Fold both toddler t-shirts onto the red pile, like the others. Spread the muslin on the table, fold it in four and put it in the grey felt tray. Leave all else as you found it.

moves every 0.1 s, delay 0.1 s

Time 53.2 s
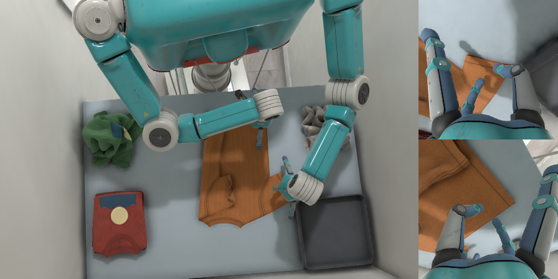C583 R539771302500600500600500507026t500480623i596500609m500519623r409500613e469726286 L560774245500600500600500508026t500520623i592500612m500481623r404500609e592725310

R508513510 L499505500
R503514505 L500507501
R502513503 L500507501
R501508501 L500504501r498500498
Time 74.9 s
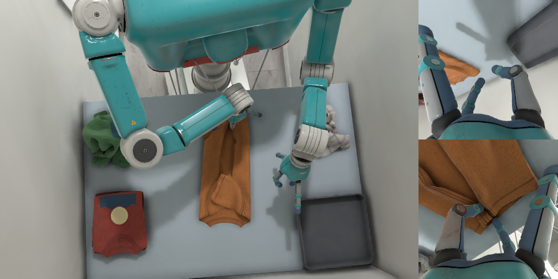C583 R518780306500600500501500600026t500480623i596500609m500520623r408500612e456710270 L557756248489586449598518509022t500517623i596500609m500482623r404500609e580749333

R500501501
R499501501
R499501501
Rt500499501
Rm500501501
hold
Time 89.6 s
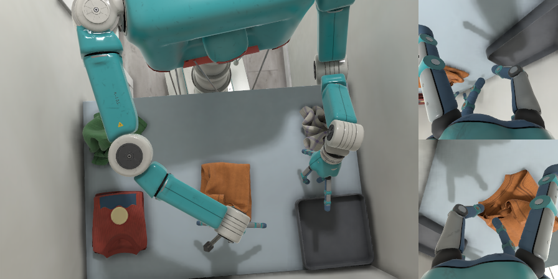C583 R516761220505599488504511599024t500481623i596500608m500519623r404500609e452694264 L576751250489586449598518509022t500517623i596500609m500482623r404500609e590748335

R499497525503505501500
R499497527503506501500
R499497526503506501500
R499498525503506501500e494497498
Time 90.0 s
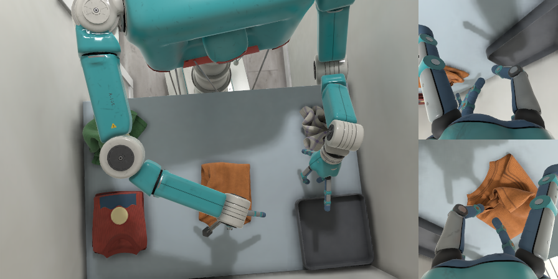C583 R516761229503600491510508599024t500481623i596500608m500519623r404500609e449694263 L576751250489586449598518509022t500517623i596500609m500482623r404500609e590748335

R499498523503506501500
R499498522503505500500
R499498521504505500500
R498499520504506501500
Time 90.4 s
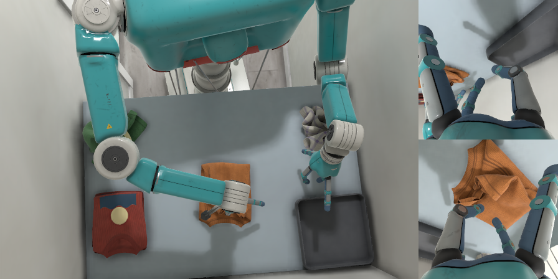C583 R515760240502600496520504598024t500481623i596500608m500519623r404500609e445694263 L576751250489586449598518509022t500517623i596500609m500482623r404500609e590748335

R499499519503506501500
R499500518502506501500
R498507517501507501500
R497515516501507500500
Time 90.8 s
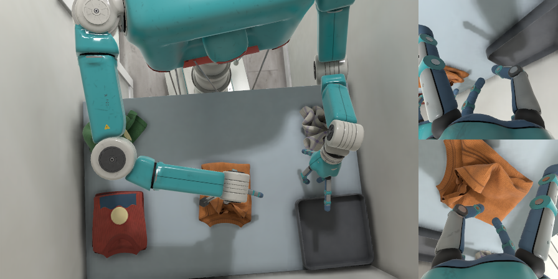C583 R514761248500600500529500596024t500481623i596500608m500519623r404500609e444695263 L576751251489586449598518509022t500517623i596500609m500482623r404500609e590748335

R497521510500505500500
R496523502500503500500
R496518495
R495510490
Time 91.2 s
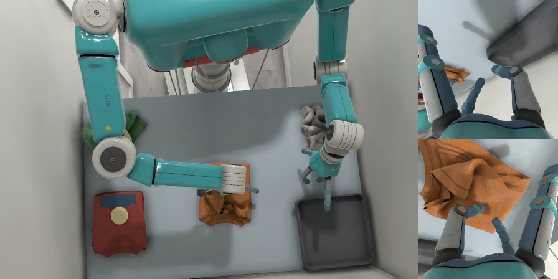C583 R513769251500600500535500594024t500481623i596500608m500519623r404500609e443700264 L576751251489586449598518509022t500517623i596500609m500482623r404500609e590748335

R495504483
R493501479
R492499477
R491499477499500500500
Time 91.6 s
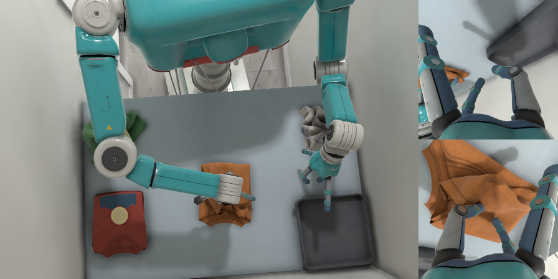C583 R511773243500600501535499594024t500481623i596500608m500519623r404500609e443701264 L576751251489586449598518509022t500517623i596500609m500482623r404500609e590748335

R491499478498500499500
R491499479497500499500
R490499479
R490500479498500499500
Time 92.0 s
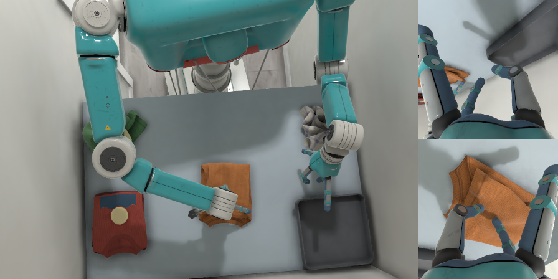C583 R507773233501600498535502594024t500481623i596500608m500519623r404500609e443701264 L575751251489586449598518509022t500517623i596500609m500482623r404500609e590748335

R491500478497500499500
R491500477497500499500
R493498481498500499500
R495496486498500499500
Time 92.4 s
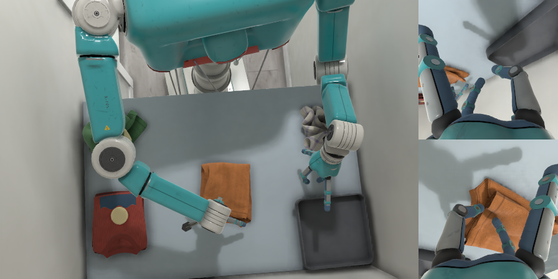C583 R503773223503600495535504593024t500481623i596500608m500519623r404500609e443701264 L576751251489586449598518509022t500517623i596500609m500482623r404500609e590748335

R497489490
R498482494e498488497
R499482497499500500500
R500486500
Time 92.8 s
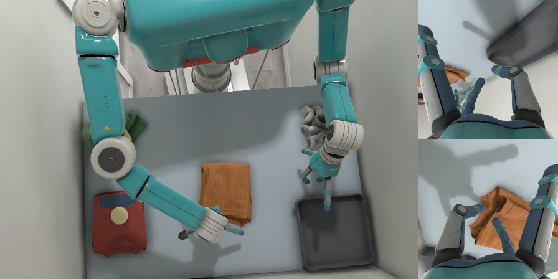C583 R502769219503600493535505593024t500481623i596500608m500519623r404500609e442697263 L576751250489586449598518509022t500517623i596500609m500482623r404500609e590748335

R500492501
hold
hold
hold
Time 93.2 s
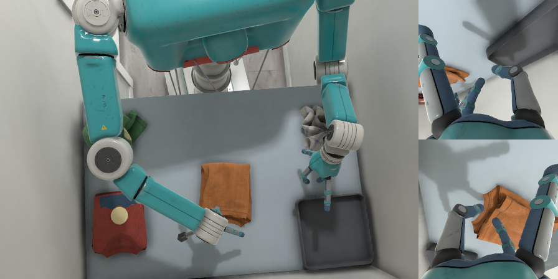C583 R502766219503600493535506593024t500481623i596500608m500519623r404500609e442697263 L576751250489586449598518509022t500517623i596500609m500482623r404500609e590748335

Re498505502
Re498514504
Re499518505
Re500521507
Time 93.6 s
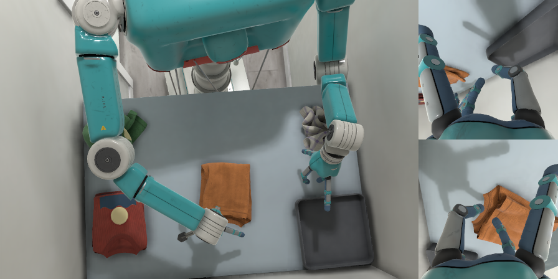C583 R502766219503600493535506593024t500481623i596500608m500519623r404500609e441701264 L575751251489586449598518509022t500517623i596500609m500482623r404500609e590748335

R500499502e502522507
Re502521508
Re504520508
R500499501e506519509
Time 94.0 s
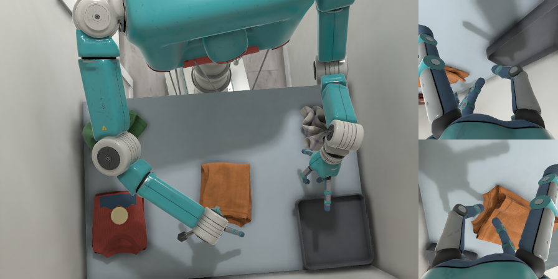C583 R502766219503600493535506593024t500481623i596500608m500519623r404500609e442708267 L575751251489586449598518509022t500517623i596500609m500482623r404500609e590748335

Re508519510
Re509518510
Re507514509
hold
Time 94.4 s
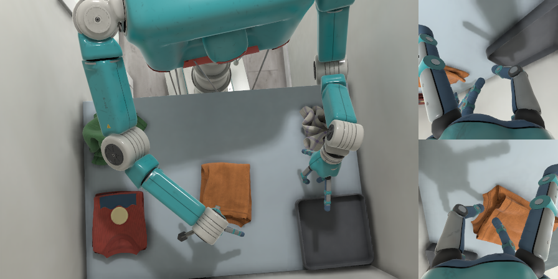C583 R502766219504600493536505593024t500481623i596500608m500519623r404500609e446717271 L576751251489586449598518509022t500517623i596500609m500482623r404500609e590748335

hold
R500499501t500499500
R501498505500499500500t500495500m500505500
R503498511500497500500
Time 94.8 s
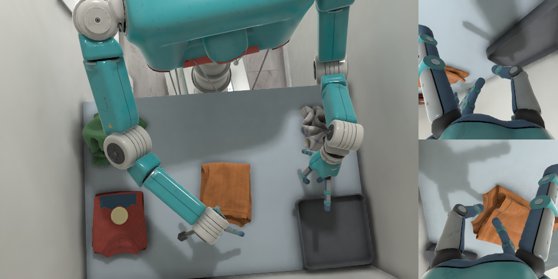C583 R502766220503600493535506594026t500480623i596500608m500520623r404500609e446718272 L576751250489586449598518509022t500517623i596500609m500482623r404500609e590748335

R505498518501495501500m500504500
R506498524502494502500
R508498528503493502500
R509498531503492501500
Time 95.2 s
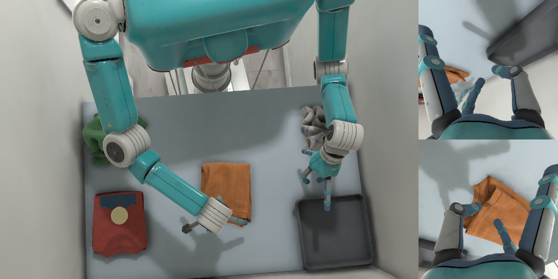C583 R504766227502600495528505596034t500476623i596500608m500523623r404500609e445720273 L576751251489586449598518509022t500517623i596500609m500482623r404500609e590748335

R509499532503491501500
R509499532503491502500
R509499533502492502500
R509500534501492501500
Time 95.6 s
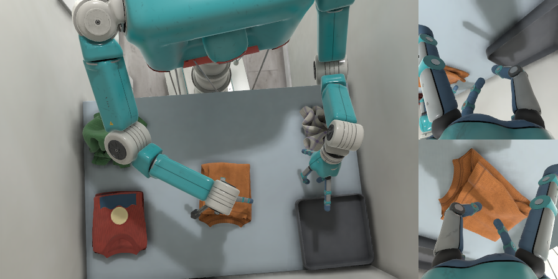C583 R509766243500600499514501599034t500476623i596500608m500523623r404500609e445725276 L576751250489586449598518509022t500517623i596500609m500482623r404500609e590748335

R509502534501492500500e497507505
R508505534500493500500e494501500
R506508530500494500500e493499498
R504511525501494500500e496503502
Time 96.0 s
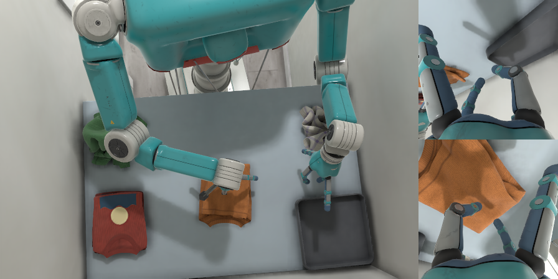C583 R512769257500600499503501600034t500476623i596500608m500523623r404500609e443727277 L576751251489586449598518509022t500517623i596500609m500482623r404500609e590748335

R502517517
R501521510
R500519505
R500513501
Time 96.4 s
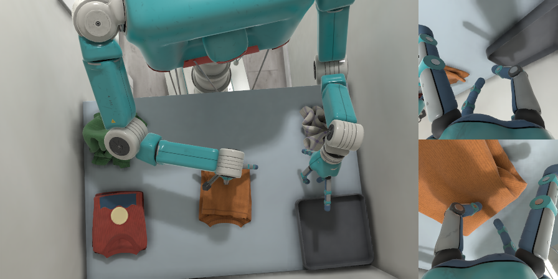C583 R513776262500600500500500600034t500476623i596500608m500523623r404500609e442729279 L576751251489586449598518509022t500517623i596500609m500482623r404500609e590748335

R500506500
hold
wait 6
R500500501
R500501501
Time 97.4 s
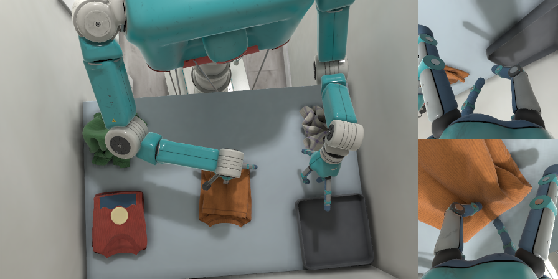C583 R513779262500600500500500600034t500476623i596500608m500523623r404500609e442731280 L576751251489586449598518509022t500517623i596500609m500482623r404500609e590748335

R500502501
hold
R499501501
Rt500499500
hold
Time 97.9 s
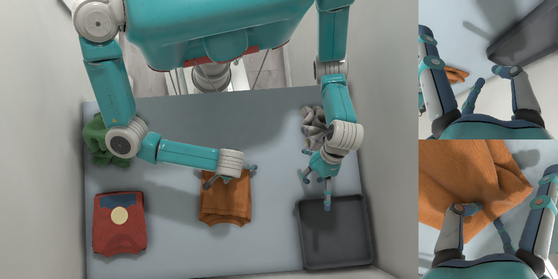C583 R513780262500600500500500600033t500477623i596500608m500523623r404500609e442731280 L576751251489586449598518509022t500517623i596500609m500482623r404500609e590748335

R500501501500500500500
hold
R499501501
hold
hold
hold
hold
hold
hold
hold
Rt500499501
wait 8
Rt500499501
hold
hold
hold
hold
Rt500500501m500499500
R500501500t500505500m500495500
R500501499
R499501499t500506500m500495500
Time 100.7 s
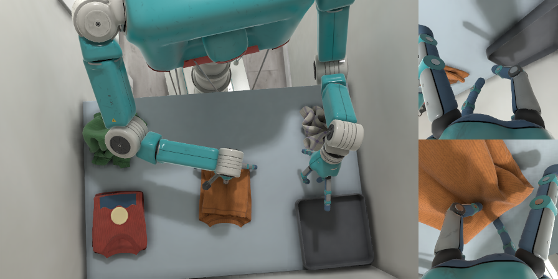C583 R513780261500600499500501600029t500479623i596500608m500522623r404500609e442731280 L575751251489586449598518509022t500517623i596500609m500482623r404500609e590748335

R499500499t500505500m500494500
R499501499t500505500m500494500
R500501499t500505500m500494500
R500500499t500505500m500494499
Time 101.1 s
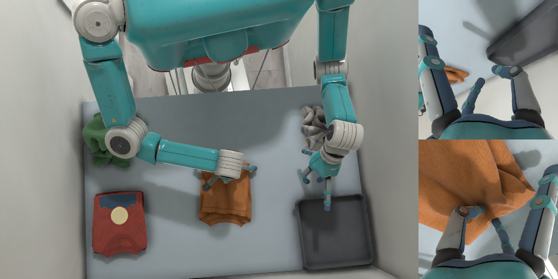C583 R513780260500600499500501600017t500485623i596500608m500516624r404500609e442730280 L575751251489586449598518509022t500517623i596500609m500482623r404500609e590748335

R500501499t500505500m500493499
R499501499t500505500m500493499
R499500499t500505500
R499500499t500505500m500493499
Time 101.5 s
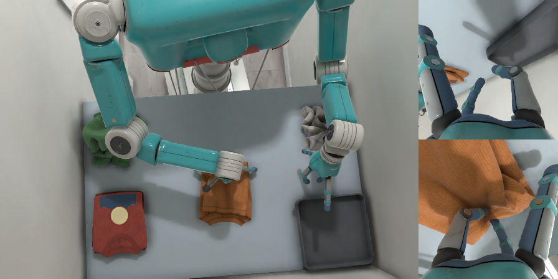C583 R513780260500600499500501600007t500491623i596500608m500511624r404500609e443730279 L576751251489586449598518509022t500517623i596500609m500482623r404500609e590748335

R499501499t500505500m500493499
R499501499t500502500m500493499
Rt500502499m500493499
Rt500516490i498500501m500474483r501500501
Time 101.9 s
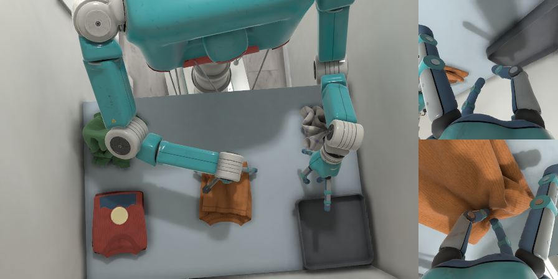C583 R513780259500600499500501600003t500493624i596500608m500509625r404500609e443730279 L575751251489586449598518509022t500517623i596500609m500482623r404500609e590748335

R499501500t500528478i496500503m500460463r504500503
Rt500534469i495500504m500456447r505500505
Ri495500504r505500504
Ri495500504r505500504
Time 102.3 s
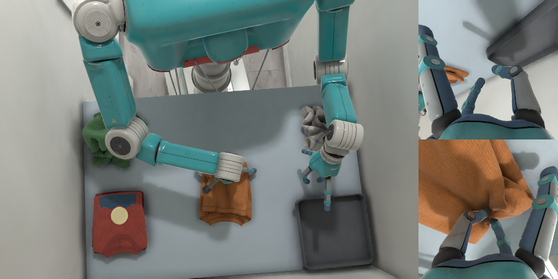C583 R513780259500600500500500600000t500494623i592500612m500508625r408500612e443730279 L576751251489586449598518509022t500517623i596500609m500482623r404500609e590748335

Ri495500504r505500504
Ri494500504r506500504
Ri494500504r506500504
Ri494500504
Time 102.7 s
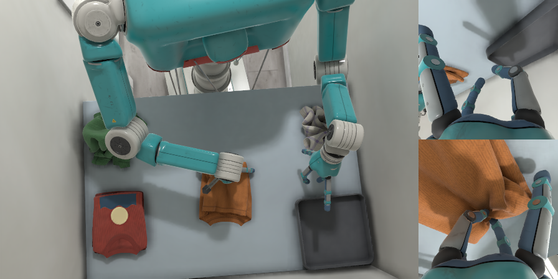C583 R513780259500600500500500600000t500494623i586500616m500508625r414500617e443730279 L576751251489586449598518509022t500517623i596500609m500482623r404500609e590748335

Ri494500503r505500503
Ri495500503
Ri496500502
Ri496500502r502500501
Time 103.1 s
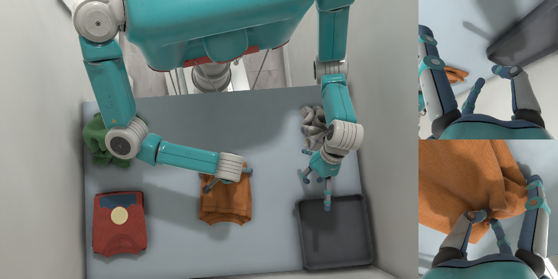C583 R513780259500600500500500600000t500494623i580500620m500508625r419500620e443730279 L576751251489586449598518509022t500517623i596500609m500482623r404500609e590748335

Ri497500501
Rr502500501
Ri498500501
hold
hold
Rr501500500
hold
Rr501500500
Rr503500501
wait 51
R500497500
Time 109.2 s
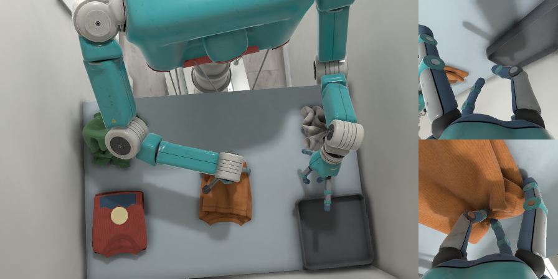C583 R513780259500600500500500600000t500494623i576500622m500508625r424500622e443730279 L576751251489586449598518509022t500517623i596500609m500482623r404500609e590748335

R500494499
R500490497
R500486495
R500483493
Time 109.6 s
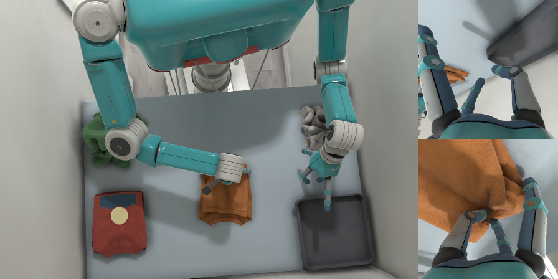C583 R513776258500600500500500600000t500494623i576500622m500508625r425500622e443728278 L576751251489586449598518509022t500517623i596500609m500482623r404500609e590748335

R500482492
R500483492
R499486492
R499489493
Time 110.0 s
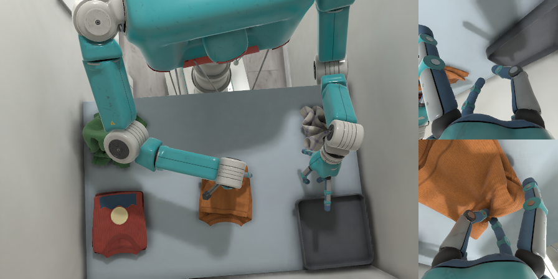C583 R513770254500600500500500600000t500494623i576500622m500508625r425500622e443725276 L576751251489586449598518509022t500517623i596500609m500482623r404500609e590748335

R499492496
R500496499
hold
hold
hold
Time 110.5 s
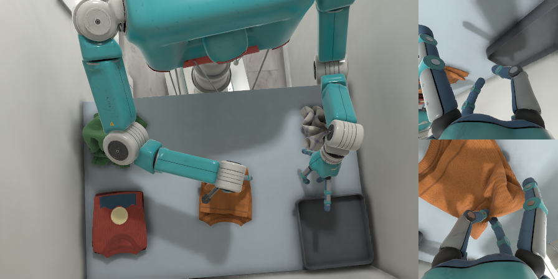C583 R513768253500600500500500600000t500494623i576500622m500508625r425500622e444724275 L576751251489586449598518509022t500517623i596500609m500482623r404500609e590748335

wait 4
R500497500 L500498501
R500493500e499494499 L500494501e508493501
R500488501e498486498 L500488501e515484501
R500482501e498479498 L500482501e516477501
R499477501e498476498 L500478501e514474500
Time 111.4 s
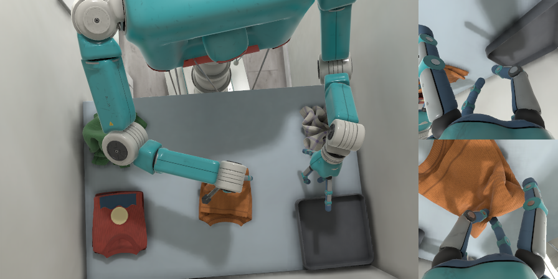C583 R513766253500600500500500600000t500494623i576500622m500508625r425500622e444721274 L576748251489586449598518509022t500517623i596500609m500482623r404500609e593745335

R499473500e498474497 L500473501e514472498
R500474500e499475498 L500474500e512473498
R500477501e499477499 L500477500e509475500
R500479501e499478499 L500479501e508476501
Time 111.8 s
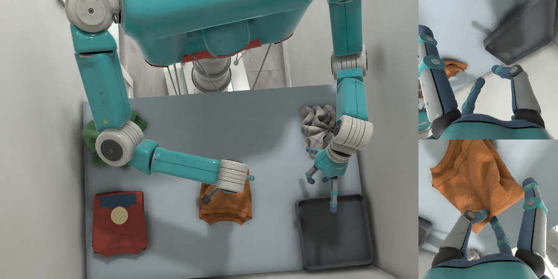C583 R513754252500600500500500600000t500494623i576500622m500508625r425500622e443707273 L576737250489586449598518509022t500517623i596500609m500482623r404500609e600731334

R500478501e499478499 L500478502e508476500
R500479501e499479499 L500479501e507477500
R500480501e499480500 L500480501e506478501
R500479500e499479500 L500479501e506477501
